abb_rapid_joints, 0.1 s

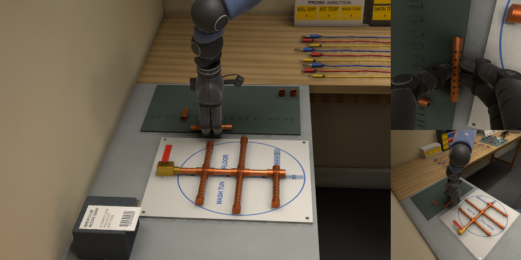R joints 112 16 -122 93 -72 11 42, 837 -88 27, 10 -18 -98, -51 84 -20, 8, tips 0 -16 176, 15 15 178, -15 15 178. Torso joints 551. Base. Camera -18 1129 913, 51 -68 -52, -82 -58 -5
MoveAbsJ [112.3,16.1,-122.4,93.0,-71.6,11.5,42.2], vmax, fine, tool0;
g_MoveTo 8.5;
Set_thumb [0.0,-15.8,176.1];
Set_index [15.2,15.0,177.6];
Set_middle [-15.2,15.3,177.8];
Set_torso [551.4];
Set_base [0.0,0.0,0.0];

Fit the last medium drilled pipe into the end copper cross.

MoveAbsJ [113.7,18.0,-121.4,94.4,-71.6,12.0,43.6], vmax, fine, tool0;
g_MoveTo 0.0;
Set_thumb [0.0,1.9,167.9];
Set_index [15.2,1.4,172.0];
Set_middle [-15.2,2.3,172.3];
Set_base [0.0,-0.1,0.0];
